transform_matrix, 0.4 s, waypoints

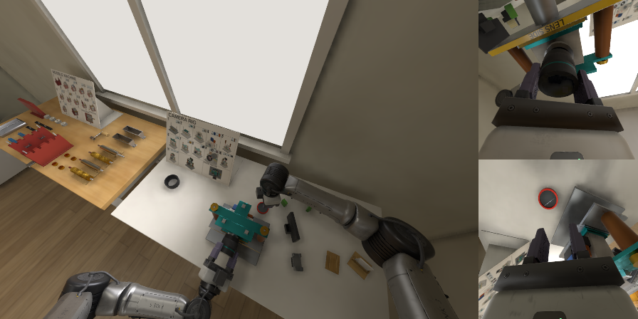R 500 -57 172, 0 0 -100, -97 -25 0, 37. L 306 68 134, 96 -28 0, 24 82 52, 57. Base. Camera 233 12 779, 59 9 -80, 16 -99 0
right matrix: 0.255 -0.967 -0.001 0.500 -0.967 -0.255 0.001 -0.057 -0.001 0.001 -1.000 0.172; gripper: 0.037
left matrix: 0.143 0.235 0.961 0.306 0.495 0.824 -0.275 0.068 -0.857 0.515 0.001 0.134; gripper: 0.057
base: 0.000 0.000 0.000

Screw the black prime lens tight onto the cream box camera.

right matrix: 0.271 -0.963 0.001 0.500 -0.963 -0.271 0.001 -0.057 -0.001 -0.001 -1.000 0.171
left matrix: 0.140 0.240 0.961 0.308 0.501 0.820 -0.278 0.069 -0.854 0.520 -0.006 0.134; gripper: 0.047
